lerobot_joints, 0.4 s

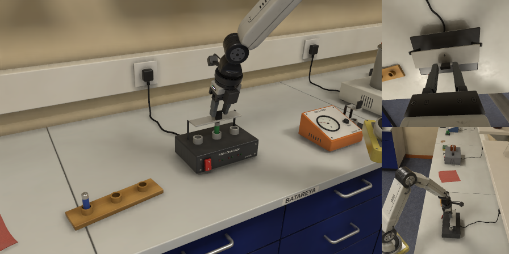R joints 1 25 116 -26 28 65, 546 -51 1005, 21 -21 -95, -71 -71 0, 28. Camera 375 803 1387, 25 -86 -45, -96 -28 1
{"j1.pos": 1.5, "j2.pos": 24.8, "j3.pos": 116.5, "j4.pos": -25.9, "j5.pos": 28.4, "j6.pos": 65.3, "grip.pos": 41}

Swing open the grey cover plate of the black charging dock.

{"j1.pos": 1.6, "j2.pos": 25.0, "j3.pos": 116.5, "j4.pos": -26.1, "j5.pos": 28.1, "j6.pos": 65.3, "grip.pos": 37}
